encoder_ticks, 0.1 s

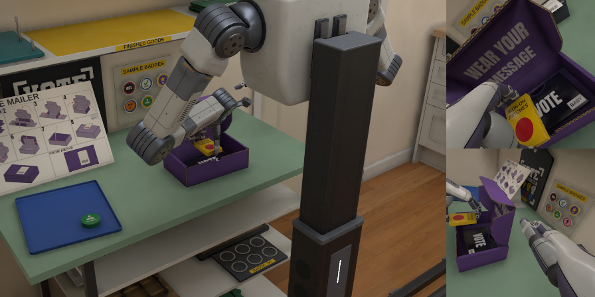R joints 8 44 -13 92 90 -68 -35, 461 -259 1016, -22 38 -90, 71 69 12, 29, tips 56 104 74, 27 143 97, 4 153 102, -18 145 97, -40 123 85. L joints 21 26 -72 111 -7 -80 72, 397 33 936, 0 1 -100, -100 6 0, 79, tips 16 -3 124, 21 -97 125, 4 -97 125, -13 -97 122, -28 -93 108. Torso joints 927. Base. Camera -900 934 1766, 71 -53 -47, -59 -80 0
2136,2552,1901,3100,3072,1279,1647,29,56,104,74,27,143,97,4,153,102,-18,145,97,-40,123,85,2290,2345,1230,3308,1971,1142,2864,79,16,-3,124,21,-97,125,4,-97,125,-13,-97,122,-28,-93,108,927,0,0,2048

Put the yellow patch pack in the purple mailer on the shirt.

2135,2553,1902,3102,3073,1279,1647,29,55,104,74,27,143,97,4,153,102,-17,144,98,-40,123,85,2326,2346,1254,3234,2017,1209,2841,65,15,-19,124,21,-88,126,4,-93,125,-12,-95,121,-27,-93,108,926,0,0,2048
